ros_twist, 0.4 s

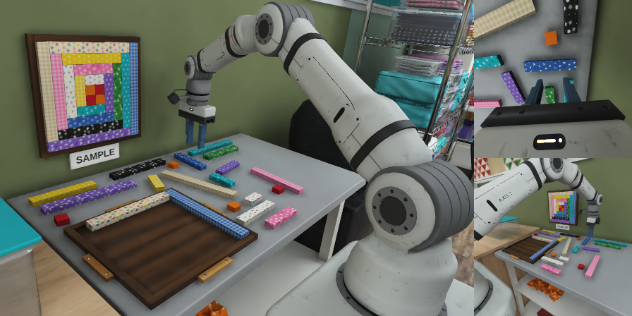R 734 -166 63, -1 1 -100, 100 7 -1, 40. Base. Camera -43 513 434, 61 -70 -37, -72 -69 9

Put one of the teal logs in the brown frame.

twist: {linear: {x: 0.084, y: -0.167, z: -0.046}, angular: {x: 0.00, y: 0.00, z: 0.00}}
gripper: {position: 0.040}
cmd_vel: {linear: {x: 0.000, y: 0.000}, angular: {z: 0.000}}
